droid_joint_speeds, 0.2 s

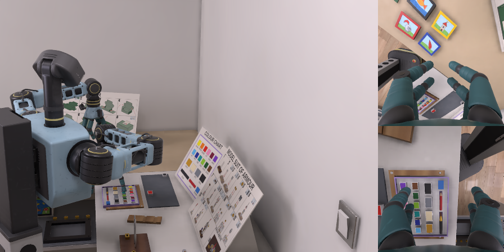R joints 83 -14 -94 81 -89 98 123, 308 116 61, -11 -21 -97, -89 46 0, 112, tips 19 -64 131, 19 65 132, -19 64 131, -19 -65 131. L joints 102 81 -94 95 92 -98 -153, 444 457 165, 0 0 -100, 98 21 0, 27, tips 19 22 131, 19 -22 131, -19 -21 131, -19 21 131. Torso joints 643. Base. Camera -627 -1516 931, 60 73 -31, 78 -63 2

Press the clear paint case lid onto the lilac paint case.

[0.09, 0.34, 0.12, 0.42, 0.11, 0.09, 0.25, 0.18, 0.000, 0.029, 0.000, 0.000, -0.032, -0.001, 0.000, -0.032, -0.001, 0.000, 0.032, -0.001, 0.00, 0.00, 0.00, 0.00, 0.00, 0.00, 0.01, 0.75, 0.000, 0.000, 0.000, 0.000, 0.000, 0.000, 0.000, 0.000, 0.000, 0.000, 0.000, 0.000, 0.000, 0.000, 0.000, 0.00]
